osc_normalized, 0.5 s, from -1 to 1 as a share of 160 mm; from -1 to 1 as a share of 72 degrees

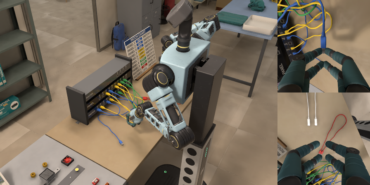R 292 -321 212, -1 0 -100, -83 56 1, 12, tips 19 -16 128, 19 12 127, -19 11 127, -19 -11 127. L 286 120 91, 55 -19 -81, -77 27 -58, 1, tips 19 8 131, 19 -9 131, -19 -4 130, -19 5 130. Base. Camera -421 1159 1219, 43 -68 -59, -85 -53 0

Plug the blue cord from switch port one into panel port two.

[-0.101, 0.926, -0.128, -0.003, -0.006, 0.051, 0.35, 0.000, 0.000, 0.000, 0.000, 0.000, 0.000, 0.000, 0.000, 0.000, 0.000, 0.000, 0.000, 0.006, -0.008, 0.068, -0.214, -0.506, -0.061, 1.00, 0.000, 0.000, 0.000, 0.000, 0.000, 0.000, 0.000, 0.000, 0.000, 0.000, 0.000, 0.000, 0.000, 0.000, 0.000]
